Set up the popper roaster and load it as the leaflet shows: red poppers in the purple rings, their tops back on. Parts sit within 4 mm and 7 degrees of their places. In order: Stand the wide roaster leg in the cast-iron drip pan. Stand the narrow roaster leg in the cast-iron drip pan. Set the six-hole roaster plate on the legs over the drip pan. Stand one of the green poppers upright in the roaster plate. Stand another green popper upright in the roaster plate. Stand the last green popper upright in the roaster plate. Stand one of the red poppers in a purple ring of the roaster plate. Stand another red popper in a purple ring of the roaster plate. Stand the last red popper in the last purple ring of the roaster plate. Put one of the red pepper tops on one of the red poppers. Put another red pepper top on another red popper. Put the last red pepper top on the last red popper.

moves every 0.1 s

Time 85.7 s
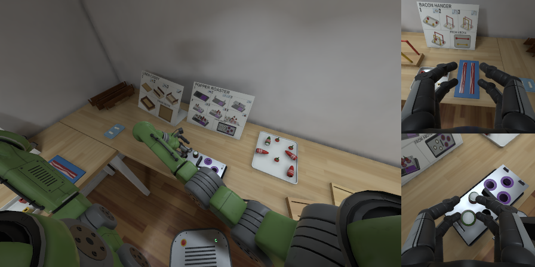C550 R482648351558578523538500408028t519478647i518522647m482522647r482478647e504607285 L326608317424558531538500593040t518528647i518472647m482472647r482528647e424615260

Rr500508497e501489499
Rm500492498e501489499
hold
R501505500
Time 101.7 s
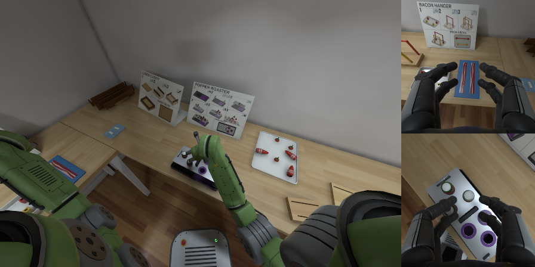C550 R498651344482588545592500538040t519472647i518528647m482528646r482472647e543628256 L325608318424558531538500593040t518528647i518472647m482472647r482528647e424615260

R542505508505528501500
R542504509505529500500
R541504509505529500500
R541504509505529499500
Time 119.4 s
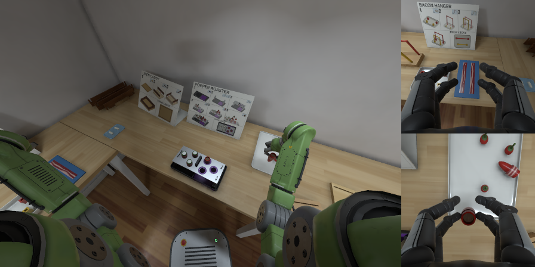C550 R595653348512595529593499464027t519478647i518522647m482523647r482478646e558624265 L325607317424557531538500593040t518528647i518472647m482472647r482528647e424615260

R440490505503489501500
R440492499505490500500r500505499
R440492495507490499500m500495499
R440492491508490499500
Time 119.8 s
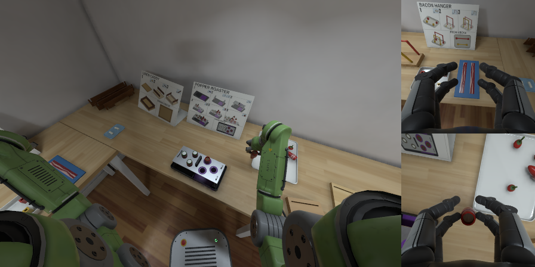C550 R573650349509593535597499476027t519478647i518522647m482522647r482477646e552626258 L325607317424557531538500593040t518528647i518472647m482472647r482528647e424615260

R441493487510490500500
R441494484512491500500
R442494482513491499500
R443494479516491500500
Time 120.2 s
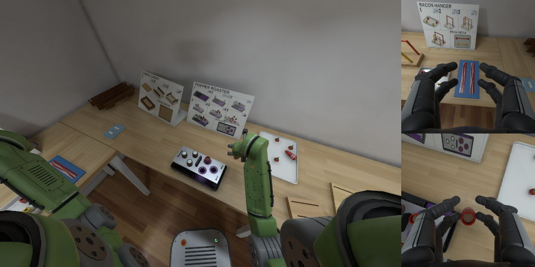C550 R545646344505586551600499491027t519478647i518522647m482522647r482478646e549630245 L325608318424558531538500593040t518528647i518472647m482472647r482528647e424615260

R444494476518492500500m500494499r500506499
R448496476518493501500
R454499478517493501500
R466505483513494501500
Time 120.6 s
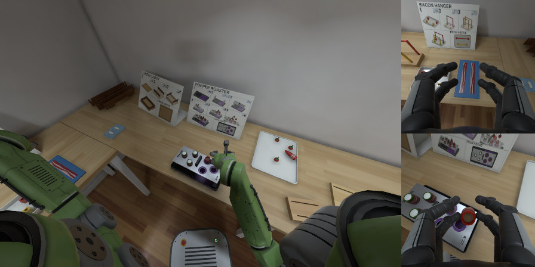C550 R523644335500571571600500501027t519478647i518522647m482522647r482478647e558634231 L325608318424558531538500593040t518528647i518472647m482472647r482528647e424615261

R481512489508496501500m500494498
R493513495
R499507498501499500500
R500501499
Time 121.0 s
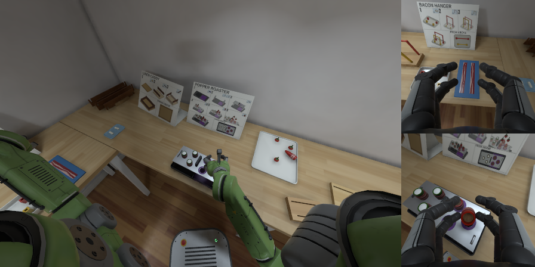C550 R518648333497565576600500504027t519478647i518522647m482522647r482478647e563635227 L325608318424558531538500593040t518528647i518472647m482472647r482528647e424615260

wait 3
Rr500507498
hold
R502500500m500494498
hold
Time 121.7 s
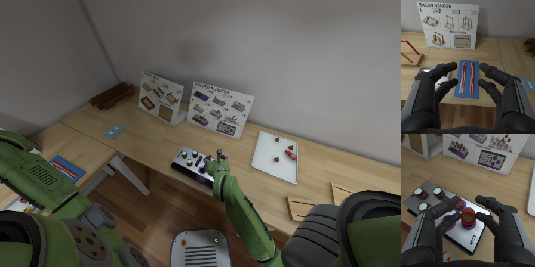C550 R518648333497565576600500504027t519478647i518522647m482522647r482478647e563635227 L325608318424558531538500593040t518528647i518472647m482472647r482528647e424615261

hold
hold
R501491498
R501483498
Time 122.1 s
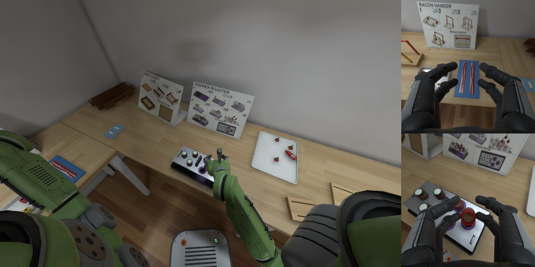C550 R518646333497565576600500505027t519478647i518522647m482522647r482478647e562635227 L325608318424558531538500593040t518528647i518472647m482472647r482528647e424615260

R501480499r500507498
R501483500
R501489500
hold
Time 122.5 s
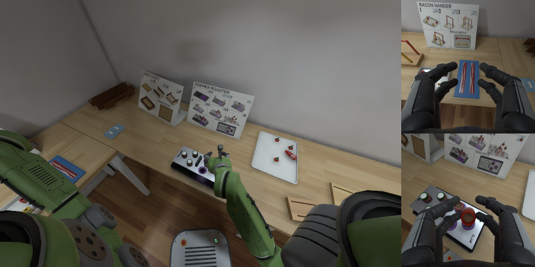C550 R518641333497565576600500504027t519478647i518522647m482522647r482478647e561634229 L325608318424558531538500593040t518528647i518472647m482472647r482528647e424615261

hold
hold
R501501498497498500500
R501502497492496499500
R501504496488493499500m500493498
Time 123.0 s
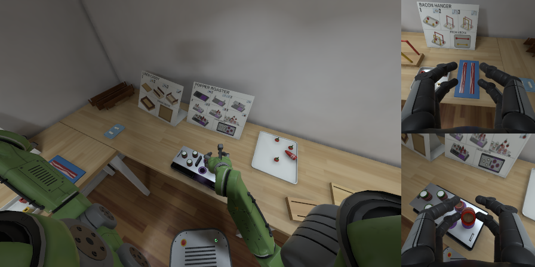C550 R518641332495569572600499507027t519478647i518522647m482522647r482478647e560633230 L325607318424557531538500593040t518528647i518472647m482472647r482528647e424615261

R501505495485491499500r500508498
R501508495485491499500
R501511495487492499500
R501513497492495499500
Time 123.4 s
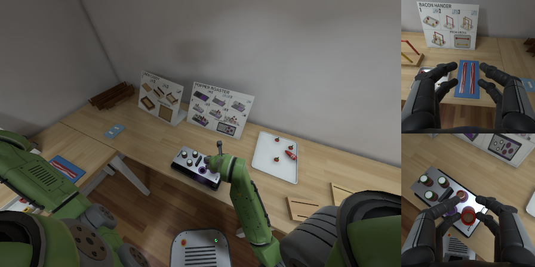C550 R518645330489582556598500519027t519478647i518522647m482522647r482478647e555631234 L325608318424558531538500593040t518528647i518472647m482472647r482528647e424615260

R501513498496498499500
R502509498
Re500496498
hold
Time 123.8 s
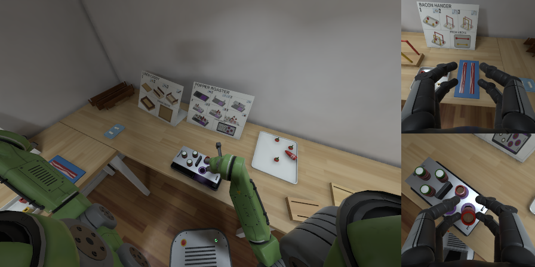C550 R518649330489584553598500521027t519478647i518522647m482522647r482478647e555631234 L325608318424558531538500593040t518528647i518472647m482472647r482528647e424615260

hold
hold
R500507500500499500500
R500514502499499500500
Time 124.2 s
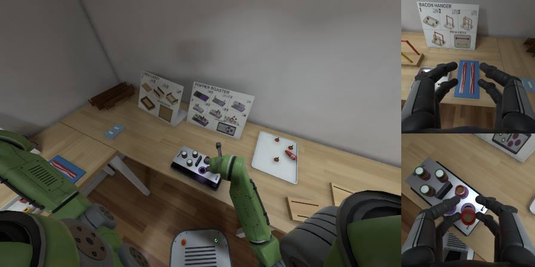C550 R518650330489584553598500521027t519478647i518522647m482522647r482478647e555631234 L325608318424558531538500593040t518528647i518472647m482472647r482528647e424615261

R500517503r500507497
R500517503
R499516503
R500514503
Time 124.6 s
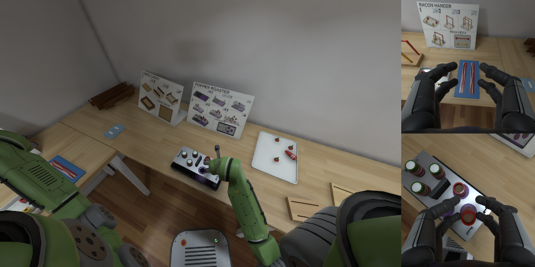C550 R518657332489585552598500522027t519478647i518522647m482522647r482478646e555633234 L325608318424558531538500593040t518528647i518472647m482472647r482528647e424615260

R500512503m500492498
R500510502
R500506501r500508499
hold
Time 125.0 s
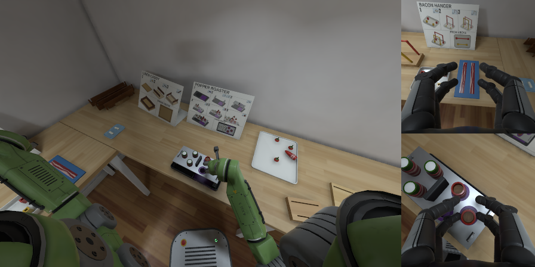C550 R517661333488584552598500522027t519478647i518522647m482522647r482478646e554634234 L325608318424558531538500593040t518528647i518472647m482472647r482528647e424615260

hold
R501500499
hold
Rr500507498
hold
R501500499
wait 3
Ri500501500
Rt500494500i500506500m500499498r500500499
Rt500493500i500507500m500501498r500499499
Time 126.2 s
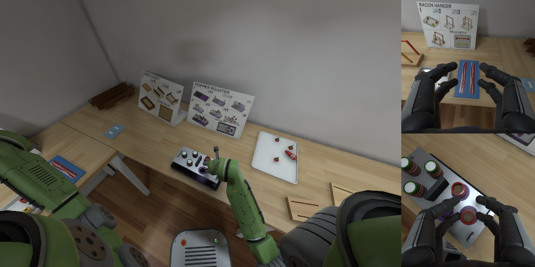C550 R517661333488585552598500522030t519477647i518523647m482522646r482478646e554634234 L325608318424558531538500593040t518528647i518472647m482472647r482528647e424615261

Rm500502498r500498499
Rr500497500
Rm500502500r500497500
Rm500504502r500496501
hold
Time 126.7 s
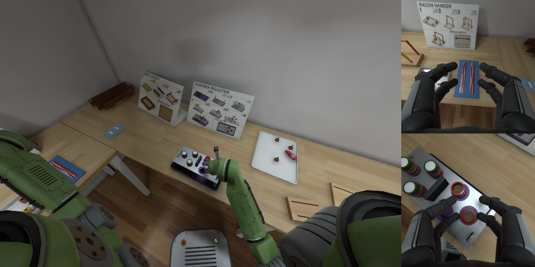C550 R517661333488585552598500522041t519471647i518529647m482527646r482473646e554634234 L325608318424558531538500593040t518528647i518472647m482472647r482528647e424615261

hold
R501493499
R501483499r500499500
R505476500500502501500
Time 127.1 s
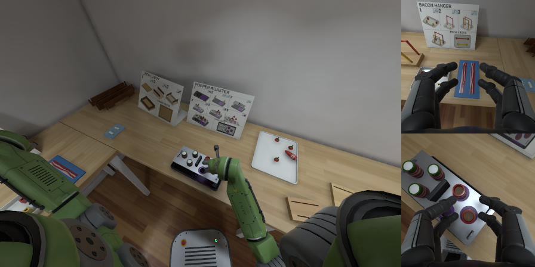C550 R517657333488584552598500522041t519471647i518529647m482528647r482472647e554633235 L325608318424558531538500593040t518528647i518472647m482472647r482528647e424615260

R512474501499506501500
R523481503498514500500
R535493505497522500500
R543502506496527500500
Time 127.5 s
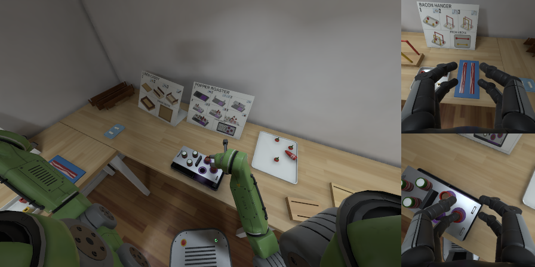C550 R528651335499586551600502499041t519471647i518529647m482528647r482471647e552631237 L325608318424558531538500593040t518528647i518472647m482472647r482528647e424615261

R547504507495529500500
R548504508496530500500
R548504508496530501500
R549505508496530501500
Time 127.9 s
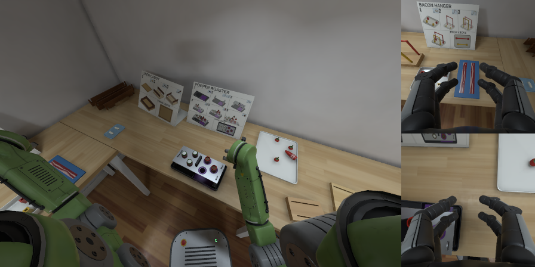C550 R548653338517589542591502459041t519471647i518529647m482528647r482471647e550631242 L325608318424558531538500593040t518528647i518472647m482472647r482528647e424615260

R549504508496531502500
R549504508497531502500
R549504508497530502500
R549505508497530502500
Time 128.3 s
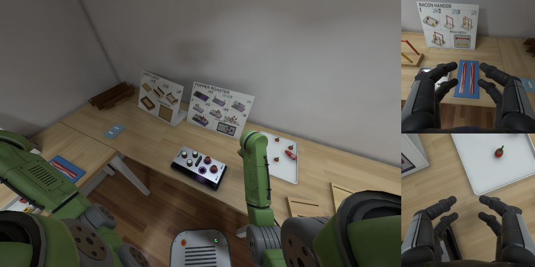C550 R567655341528592527566502425041t519471647i518529647m482528647r482471647e549629252 L325608318424558531538500593040t518528647i518472647m482472647r482528647e424615260

R549504508497530503500
R549504508498530503500
R549504508498530503500
R550504508499530503500
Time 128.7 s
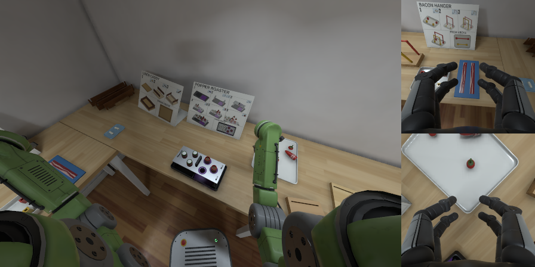C550 R587657344532594511528501404041t519471647i518529647m482528647r482471647e553627265 L325608318424558531538500593040t518528647i518472647m482472647r482528647e424615260

R550504508499530504500
R550504507500529504500
R550504507500529503500
R549504507500530503500
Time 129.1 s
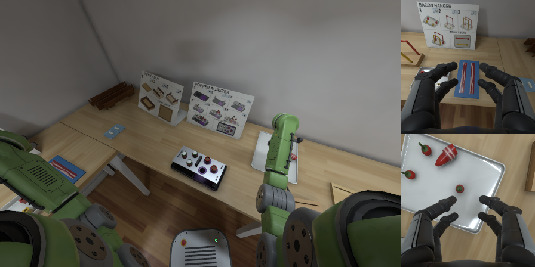C550 R605659346529596498492501400041t519471647i518529647m482528647r482471647e562623279 L325607317424557531538500593040t518528647i518472647m482472647r482528647e424615260

R549504508501530504500
R549504508502529504500
R550504508502529503500
R550504507502530502500
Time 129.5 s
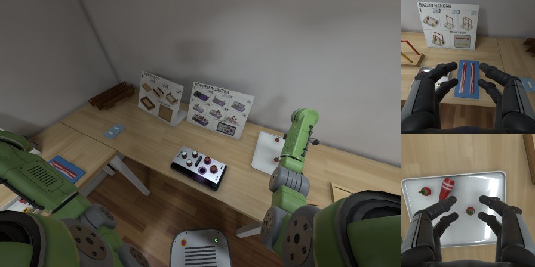C550 R625661350520597488452499413041t519471647i518529647m482528647r482471647e575617291 L325607317424557531538500593040t518528647i518472647m482472647r482528647e423615260

R549504507503530502500
R545506506504527502500
R539509506504523502500
R527513504503516501500
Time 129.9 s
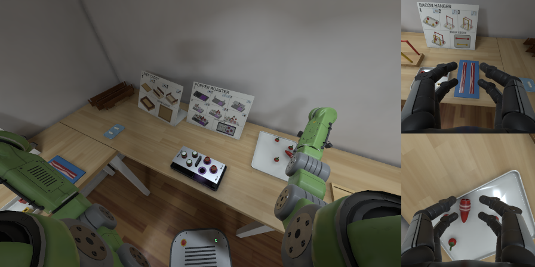C550 R643664352511598485422499438041t519471647i518529647m482528647r482471647e590608300 L325607317424557531538500593040t518528647i518472647m482472647r482528647e423615260

R514516502502509500500
R504515500
hold
hold
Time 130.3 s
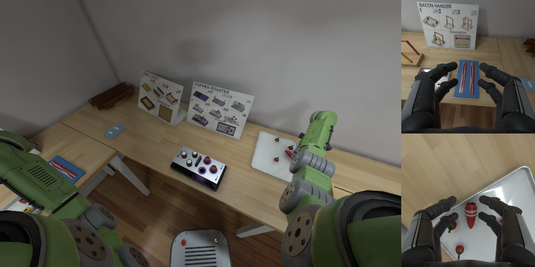C550 R647669353509598485417499444041t519471647i518529647m482528647r482471647e593606301 L325607317424557531538500593040t518528647i518472647m482472647r482528647e423615260

hold
hold
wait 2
R499499499
R498499499
